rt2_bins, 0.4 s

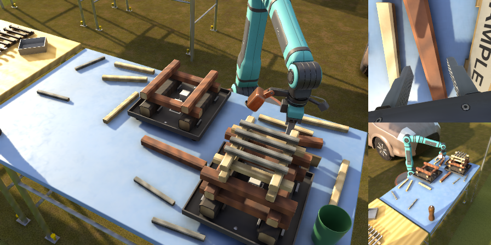R 532 262 67, 0 0 -100, 98 18 -1, 53. Base. Camera 1428 260 849, -67 -30 -68, -41 91 -1

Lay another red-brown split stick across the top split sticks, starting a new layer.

0 129 129 109 128 128 128 133 128 128 128
